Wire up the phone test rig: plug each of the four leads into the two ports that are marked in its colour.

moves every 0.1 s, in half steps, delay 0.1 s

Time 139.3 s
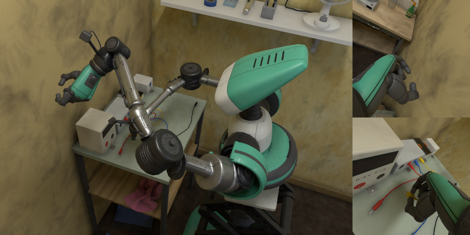C543 R469759497493600501491498600002t518534606i518558608m507544564r490541557l478541552e529702535 L423655438415546524505461592014t517473607i517433608m506456574r490460566l478461560e501656384

R521480625500542500500e533424548
R528484628500536500500e540426549
R541492626501526498500e550438555
R550502621501516498500e561462564
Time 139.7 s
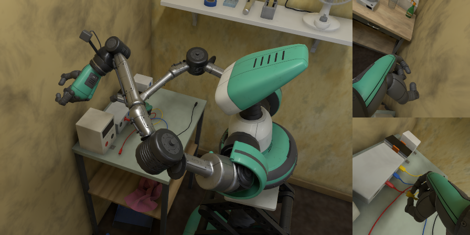C543 R473755523493600503526499596002t518534606i518558608m507544564r490541557l478541552e536687545 L423655439415546524505461592014t517473607i517433608m506456574r490460566l478461560e501656383

R561514614498508499500
R565518612
R568526599
R564528582
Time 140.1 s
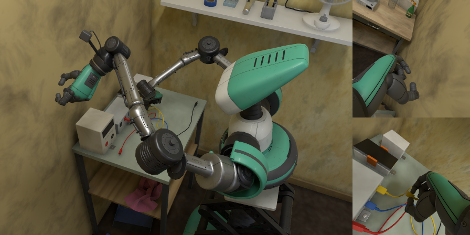C543 R485757547493600503534499594002t518534606i518558608m507544564r490541557l478541552e550683559 L423655438415546524505461592014t517473607i517433608m506456574r490460566l478461560e501656383

R560534559
R553538539
R543532523
R528522513
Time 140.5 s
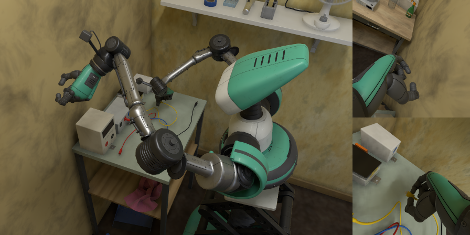C543 R497764560493600503534499594002t518534606i518558608m507544564r490541557l478541552e563686568 L423655439415546524505461592014t517473607i517433608m506456574r490460566l478461560e501656383

R515512507
hold
hold
hold
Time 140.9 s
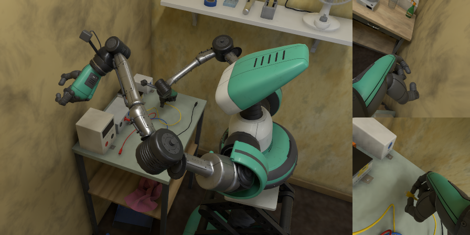C543 R501767562494600504534499594002t518534606i518558608m507544564r490541557l478541552e566687570 L423655438415546524505461592014t517473607i517433608m506456574r490460566l478461560e501656383

R488498505
R473498511500498500500
R451498519
R435498524500498500500
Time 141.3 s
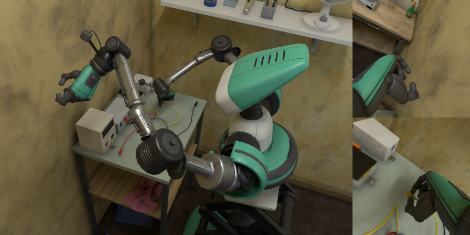C543 R497767564494600503533499594002t518534606i518558608m507544564r490541557l478541552e564687569 L423654438415546524505461592014t517473607i517433608m506456574r490460566l478461560e501656383

R427498525500496500500
R428498526
R437498523502498501500
R451498519
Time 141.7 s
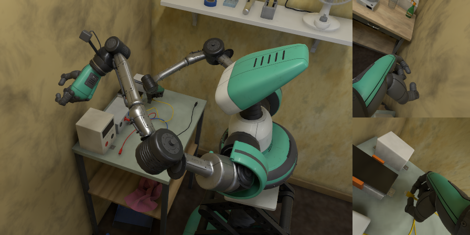C543 R484767568494600503532499595002t518534606i518558608m507544564r490541557l478541552e555688564 L423655438415546524505461592014t517473607i517433608m506456574r490460566l478461560e501656383

R467498511502498501500
R484498507
hold
R499498502
